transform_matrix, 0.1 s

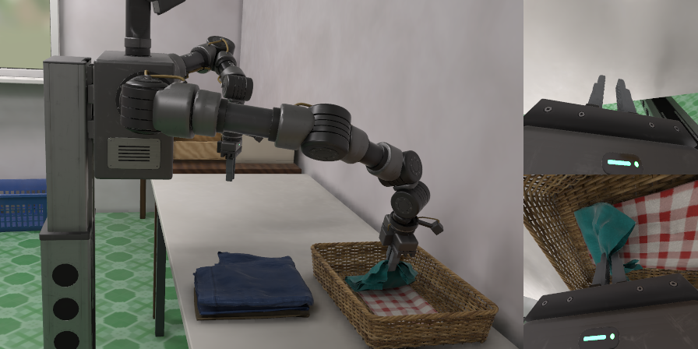R 682 -212 95, 2 35 -94, 2 -94 -35, 6. L 346 323 180, 0 0 -100, -35 -94 0, 21. Base. Camera 54 -1534 666, 20 95 -24, 98 -19 6
right matrix: 1.000 0.022 0.022 0.682 0.013 -0.937 0.350 -0.212 0.029 -0.349 -0.937 0.095; gripper: 0.006
left matrix: 0.938 -0.346 -0.001 0.346 -0.346 -0.938 -0.003 0.323 0.001 0.003 -1.000 0.180; gripper: 0.021
base: 0.000 0.000 0.000

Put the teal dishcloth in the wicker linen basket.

right matrix: 0.999 0.024 0.028 0.682 0.012 -0.928 0.374 -0.222 0.035 -0.373 -0.927 0.088; gripper: 0.005
left matrix: 0.938 -0.346 0.000 0.346 -0.346 -0.938 -0.004 0.324 0.002 0.003 -1.000 0.180
